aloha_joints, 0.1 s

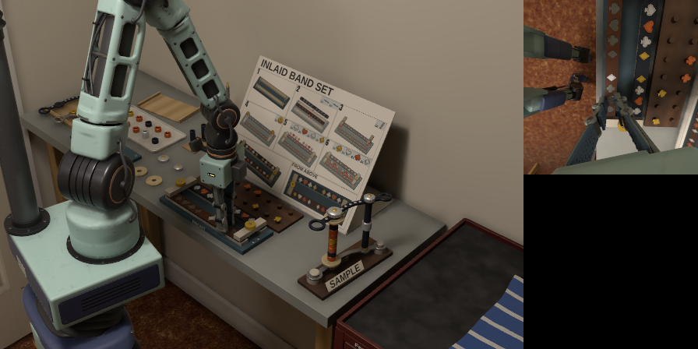R joints -33 20 -23 140 19 22 53, 330 59 47, 1 -1 -100, 86 50 0, 17. Torso joints 395. Base. Camera -340 -1125 1093, 45 69 -56, 84 -55 0
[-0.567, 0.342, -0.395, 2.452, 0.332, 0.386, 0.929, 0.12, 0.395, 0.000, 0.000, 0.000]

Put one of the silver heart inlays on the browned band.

[-0.551, 0.338, -0.384, 2.457, 0.343, 0.378, 0.913, 0.20, 0.395, 0.000, 0.000, 0.000]
